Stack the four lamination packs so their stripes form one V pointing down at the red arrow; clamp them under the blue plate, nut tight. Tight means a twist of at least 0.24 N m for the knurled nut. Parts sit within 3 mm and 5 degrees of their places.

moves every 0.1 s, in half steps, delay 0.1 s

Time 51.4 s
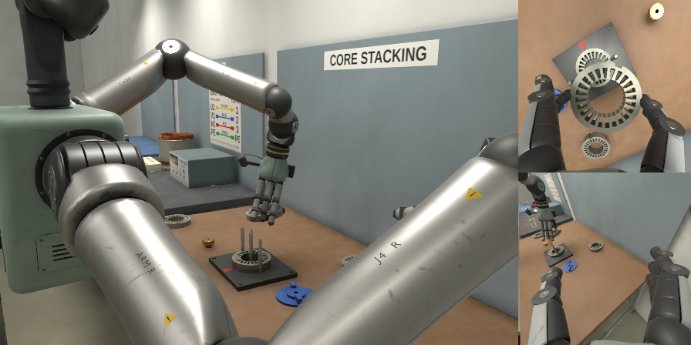C512 R571549403513532594599505485126t500425645i523574647m500574647r477574647e495557318 L503584526479598505524500597099t500561645i523416643m500445647r477422645e445483525

L468504479507558514500e511490468
L471504481508550512500e516498472
L477506486508540512500
L481506492508530509500
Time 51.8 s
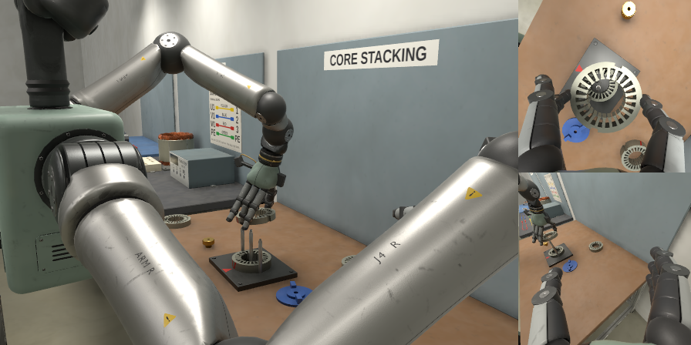C512 R571549403513532594599505485126t500425645i523574647m500574647r477574647e495557318 L497585522476595520562500578099t500561645i523416643m500445647r477422645e446481519

L485504493505520507500
L490502494505514504500
L493500496503508503500
hold
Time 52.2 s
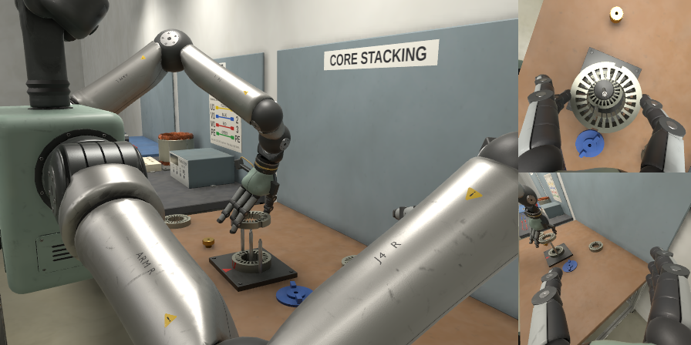C512 R571549403513532594599505485126t500425645i523574647m500574647r477574647e495557318 L494587521475593527573500568099t500561645i523416643m500445647r477422645e448481516

hold
hold
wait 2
L499494502
hold
